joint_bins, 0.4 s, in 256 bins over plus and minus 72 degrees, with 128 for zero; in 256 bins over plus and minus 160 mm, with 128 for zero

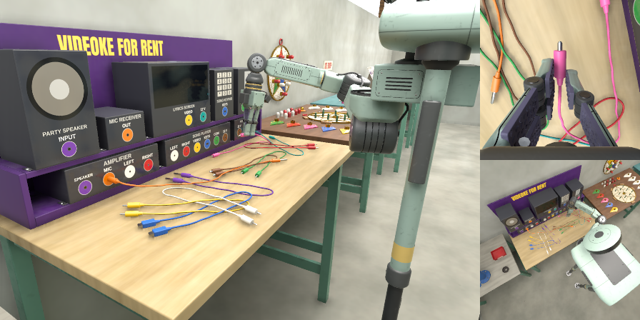R joints 74 101 -74 102 110 -95 -35, 686 -138 102, 6 15 -99, 92 -38 0, 13. Torso joints 560. Base. Camera 93 906 369, 49 -82 -31, -86 -52 1

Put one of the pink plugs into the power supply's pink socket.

137 131 125 116 124 131 152 0 129 128 128 128
